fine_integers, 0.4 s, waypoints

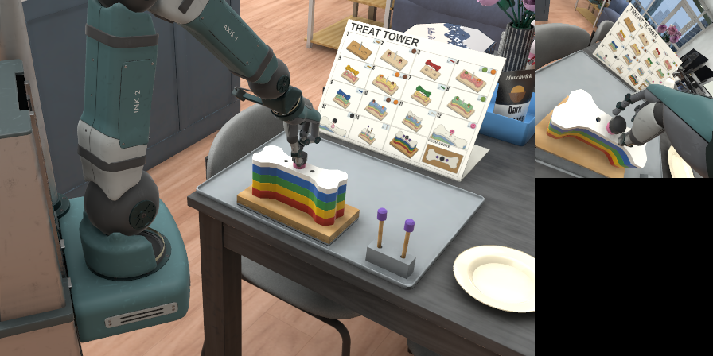R 448 197 153, 0 0 -100, 91 42 0, 13, tips -2 27 124, 32 65 126, 7 45 70. Base. Camera -29 -864 834, 30 79 -54, 94 -35 2
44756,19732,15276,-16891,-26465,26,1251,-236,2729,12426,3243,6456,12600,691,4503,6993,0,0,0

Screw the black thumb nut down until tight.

44763,19731,15276,-16891,-26465,24,0,1295,4218,12345,2383,4717,12182,690,4500,6913,11,0,-3
